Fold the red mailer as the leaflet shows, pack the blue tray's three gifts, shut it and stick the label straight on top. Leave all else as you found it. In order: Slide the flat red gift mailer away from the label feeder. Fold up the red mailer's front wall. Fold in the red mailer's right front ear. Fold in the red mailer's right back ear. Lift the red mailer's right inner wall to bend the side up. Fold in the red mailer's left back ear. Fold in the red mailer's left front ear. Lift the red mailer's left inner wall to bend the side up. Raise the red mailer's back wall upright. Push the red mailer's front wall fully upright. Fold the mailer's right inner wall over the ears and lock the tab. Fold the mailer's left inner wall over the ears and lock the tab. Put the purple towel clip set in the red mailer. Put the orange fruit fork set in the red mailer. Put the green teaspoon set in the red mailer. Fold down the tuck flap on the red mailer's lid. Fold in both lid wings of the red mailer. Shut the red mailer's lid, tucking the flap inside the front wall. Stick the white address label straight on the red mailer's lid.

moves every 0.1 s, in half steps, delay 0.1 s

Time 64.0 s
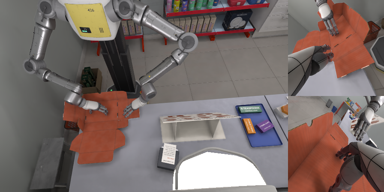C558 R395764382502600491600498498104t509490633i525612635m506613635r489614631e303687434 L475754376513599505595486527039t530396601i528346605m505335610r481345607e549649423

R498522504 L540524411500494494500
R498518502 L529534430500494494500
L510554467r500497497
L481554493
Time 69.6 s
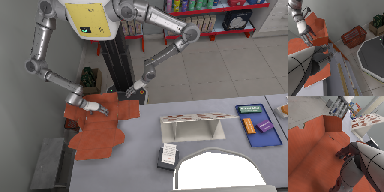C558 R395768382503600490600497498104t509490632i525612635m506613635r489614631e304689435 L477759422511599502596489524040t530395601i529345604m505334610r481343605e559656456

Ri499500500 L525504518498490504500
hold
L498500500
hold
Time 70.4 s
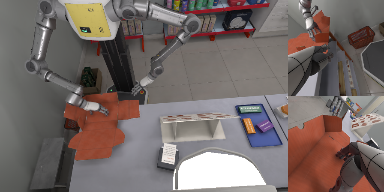C558 R395768382503600491600497498104t509490632i525612635m506613635r489614631e304689435 L485763429502600501592497539040t530395601i528345604m505334610r481343605e561655474

L511564541487470519500
Rm499499501 L498574530485470517500
L488584525485470517500
L479590522485472517500
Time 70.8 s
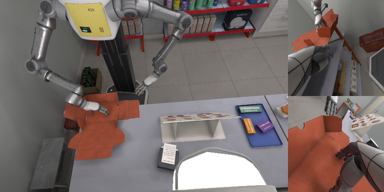C558 R395768382503599490600497498104t509490632i524612635m506613636r489614631e304689435 L487776437489599492581514557040t530395601i528345604m505334610r481343605e552668500

L483574491489478513500
Rm500499501 L494538438494488506500
L502504418498498500500
Ri501500500 L504486440
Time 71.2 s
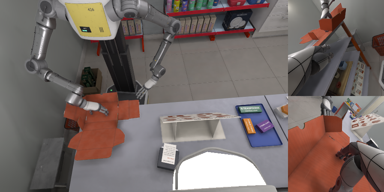C558 R395768382503599490600497499104t509490632i524612635m506613636r489614631e304689434 L484790434481596482570526567040t530395601i528345604m505334610r481343605e539684508

Rm500498501 L504462470500506500500
L505432486500512500500
L503412484498518500500
L496410476496526504500
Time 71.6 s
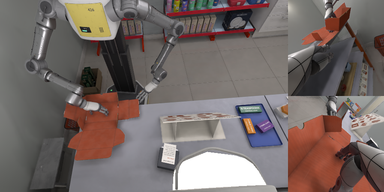C558 R395768382503599490600497498104t509490632i525612635m507613635r489614631e304689435 L485782425481597483573526564040t530395601i528345604m505334610r481343605e545680500

L486416467497532508500
L473424460495532510500
L459430455495530510500
L447436456497530508500
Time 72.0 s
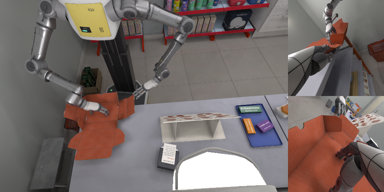C558 R395768382503599490600497498104t509490632i525612635m507613635r489614631e304689435 L482765418474595484583530547039t530395601i528345604m505335611r481343605e557665483

Rm499498501 L439442456498528504500
L431450457500526502500m499498498
L423460459502524500500m499498497
L417466462504522494500
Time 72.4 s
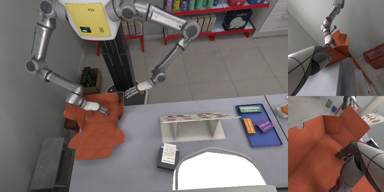C558 R395768382503599490600497498104t509490632i525612635m507613635r489614631e304689435 L470753409468594489590534529039t530395601i528345604m505335611r481343605e559658461

L411474466503520488500
L408484472505516484500
Ri500501500 L421492482503512486500
L445496490501508490500
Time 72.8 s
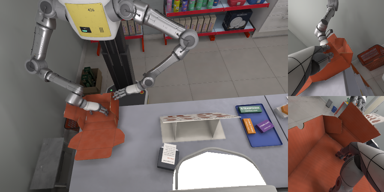C558 R395768382503599490600497498104t509490632i525612635m507613635r489614631e304689435 L452748402475597495595526516040t530395601i528345604m504334609r481343605e553656436

Rm498498501 L480482495501504492500m501500500
L512456493501500492500m501500501
L529436488503498490500
L527432480503498488500
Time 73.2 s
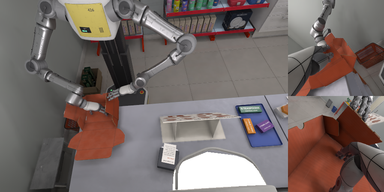C558 R395768382503599490600497498104t509490632i525613635m506613635r489614631e304689435 L447744400482598497597519513040t530395601i528345604m505334609r481343605e549651425

L511434461503498484500m500499499
L493438436504498476500m500501500e452400411
L485452435504500476500m500501500
Rm499498501 L489472463503500486500
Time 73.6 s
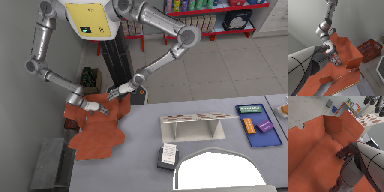C558 R395768382503599490600497499104t509490632i525613635m506613635r489614631e304688435 L450730392493600498599507515040t530395601i528345604m505334610r481343605e546631414

hold
L502498502
hold
hold
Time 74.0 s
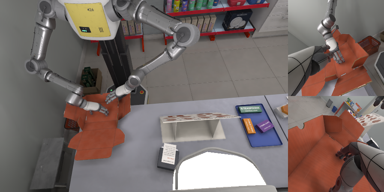C558 R395768382503599490600497498104t509490632i525613635m506613635r489614631e304688435 L450727388500600500599500515039t530395601i528345604m505335610r481343605e542624408

Lt499504504i500503503m500500501
Lt494526522i499511512m500508508r500503503
Lt487562535i498527523m501520516r503514513
Lt482596529i497536526m501537522r505522518
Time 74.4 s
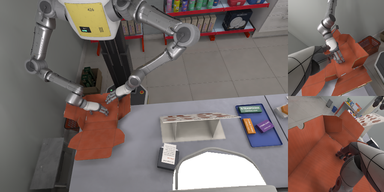C558 R395768382503600490600497498104t509490632i525613635m506613635r489614631e304688435 L450727388500600500599500515043t529401607i528348608m505336612r481344606e542624408

Lt485586513i498527517m501538517r506531519
Li499516508m501527509r505528514
Rm500498502 Lt496527495i499508503m501515503r503519507
Lm500509501r501510503
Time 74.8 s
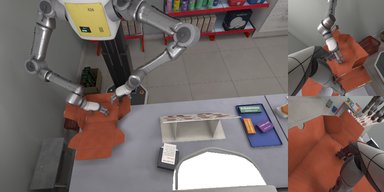C558 R395768382503600490600497498104t509490632i525613635m506613635r489614631e304688435 L450727388500600500599500515102t510498636i525383633m506379635r488376628e542624408

Lt499506498
L498500500t500501500i500502501m500503500r500503501
R496506502504504502500 L493502492t501495501i500506501m500504500r500505500
R492494499508510501500m499498501 L486504479t501492501i500509501m500507500r500508500
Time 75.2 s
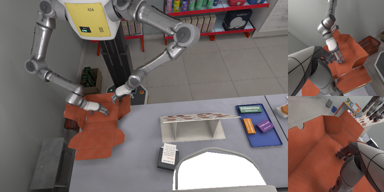C558 R395768382503599490600497498104t509490632i525613635m507613636r489614631e304688435 L450727388500600500599500515104t509509633i525388635m506387636r489386631e542624408

R486490495514518501500 L484506471498502500500t502489500i500511500m500510500r500510500
R481492491518526499500t500500501 L486506471t502490500i500510500m500511500r500510500
R477498494520532499500t499497500m500501499 L490508473t501491500i500510500m500511500r500511500
R477500494522534498500 L490506473498500502500t501491500i500510500m500511500r500511500
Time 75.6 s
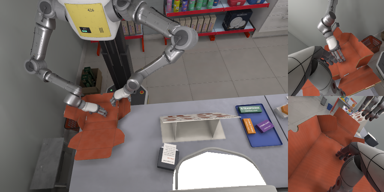C558 R393767380503600499599497486102t509494633i525613635m506611637r489614631e303688435 L447729382499600499599501514082t511498634i525401636m506398636r489397631e538625404

R483500481518528499500t500497499m501502499 L490508473t502490500i500510500m500511500r500511500
R489500463512520497500 L490508471t502490500i500510500m500511500r500511500
R494502448508510499500t500499500 L490508469498502502500t502490500i500510500m500511500r500511500
R498500442 L490508469t502491500i500511500m500511500r500511500
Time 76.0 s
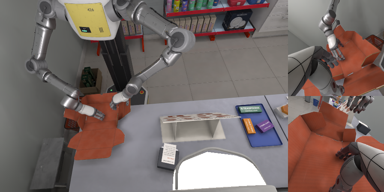C558 R390767377505599512594499466104t509490633i525613635m507613635r489614631e304689436 L445731376498600499599502514058t513486634i525413636m506412636r489411631e535625400

R500500440 L492508469t501491500i500511500m500511500r500511500
R502502440m499499500 L492508470498500500500t501491500i500506500m500506500r500505500
R503500456496498500500m498499500 L490508471t501492500i500505499m500506499r500505500
R505500482494494502500r499499500 L490508471498502502500t501497500r500504500
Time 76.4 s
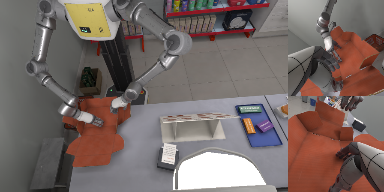C558 R390767364506599513594499465104t509490633i525613635m508613635r490614631e311686427 L443732368497600498599503513034t514475634i525426636m506425636r489424631e530625396

R510498505488484503500 L490506471498502502500t500501500m500501500
R516496521482476503500r499500500 L490506473t500495498i500505499m500502499
R518494529478470504500 L490506473498500500500t500499500i500500501m500501500
R520494531478468502500m501500500r500501500 L490506473498500502500t500495499i500501500
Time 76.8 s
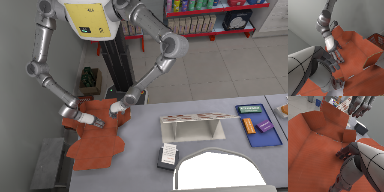C558 R392767362504600506597498475104t509490633i525613635m506612635r488613631e312685426 L441734362496600497599504512028t515472634i525429635m506427635r489428631e525625392

R516504525480472501500 L490508473t501490498i500504499m500503500
R511520519486478501500 L490506475498502500500t500501501i500499500m500500501
R507522512492488501500 L493504482
R503514508 L495500492498500500500
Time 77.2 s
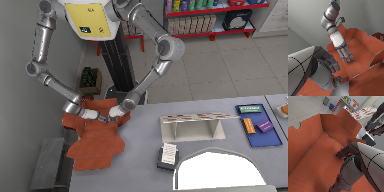C558 R395768366502600492600497496104t509489633i525613635m506612635r488614631e311686427 L440736355495600496599505511017t516464633i525432634m506430635r489428631e520625389

R500512506500498502500m501502501
Rt500503501m502503501
Rt500504501
Rm503504501
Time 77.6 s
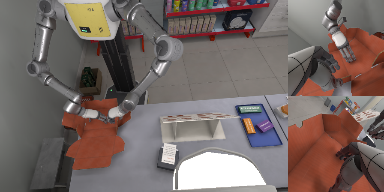C558 R396768367503599490600496497104t508487632i525613635m505610635r488614631e311687427 L439736354495600496599505511026t515470635i525429635m506428636r489428631e519625388

Rt501505501i500499500m503505501 L500500500
Rt501505502
Rt501506502m503505501 L500502502
Rm503505501
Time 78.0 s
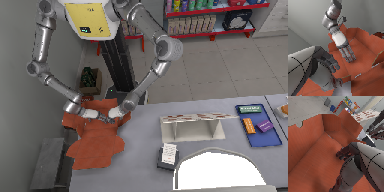C558 R396768367503599490600496497104t508488632i525612635m505611635r488614631e311687427 L439736354495600496599505511026t515470635i525429635m506428636r489428631e519625388

Rt501506502i500501500m504506501
Rt501506502
R502514506t501506502m504506500 L500506496t501497500i500502500m500503500r500502500
Ri500499500 L495532482506504504500i500501500m500501500r500504500
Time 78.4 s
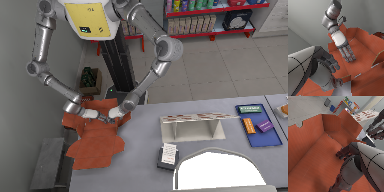C558 R395768367504599490600496497104t509489633i525613635m507613636r488614631e311687427 L439737354495600496599505511026t515470635i525429635m506428636r489428631e519626388

L492560472511506507500t501490498i500505499m500503499
Rt501507502m502502500 L488564475508506505500t500498500i500501500r500501500
L489560487506504504500t500497499i500502499r500501500
Rm500499500 L490552497504502502500t500492498i500504499m500503499
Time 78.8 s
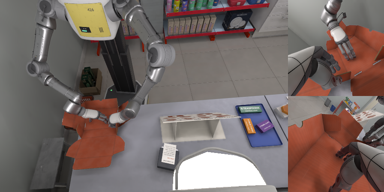C558 R396768367503599490600496497104t509488633i525613634m509616635r488614631e311687427 L437747350492600501599508508016t516464634i525432635m506431635r489432631e509631383

Rt501508502m499498501 L494546500504502500500t499500500i500499500m500499500
L496526502t499504501i500500501m500500501
Rm499497502 L498508502500500500500
Rt501509503 Lr500499500
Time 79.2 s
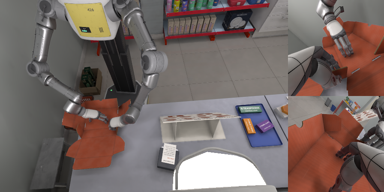C558 R396768367503599490600497498104t508488632i525613634m508616635r488614631e311686427 L436756350491599505599509507015t516463634i525432635m506432635r489432631e502638381

Rt501510503m499496502
Rm499495501
Rm499495501 Lt500499500m500501500
Rm499494501 Lt501496500i500504500m500505500r500504500
